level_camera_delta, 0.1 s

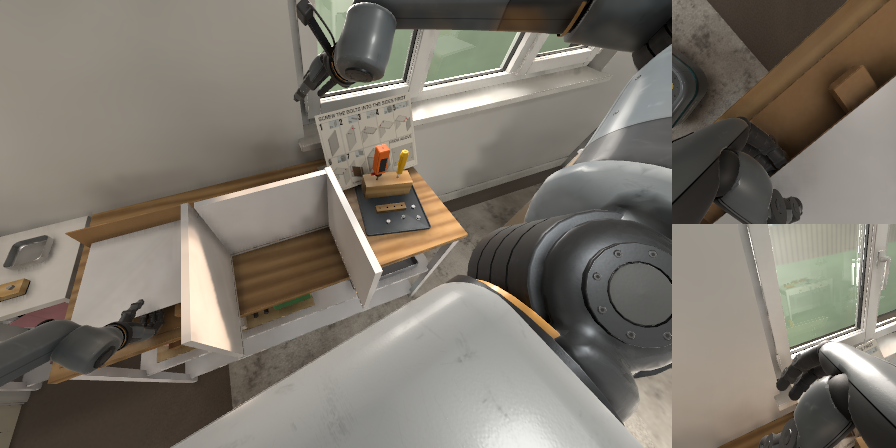R -67 260 546, -67 70 23, 32 -1 95, 50, tips 17 14 124, 27 80 125, 6 80 125, -16 80 121. L -563 712 189, -29 38 88, -12 -93 36, 22, tips 17 -28 123, 25 -66 125, 6 -66 125, -14 -66 121. Base. Head -29 55. Camera 1518, 0 82 57, 100 0 0

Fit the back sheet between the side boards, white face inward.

R500500500500500500499t500500500i500500500m500500500r500500500 L499500502500500500501t500500500i500501500m500501500r500501500 B500500500
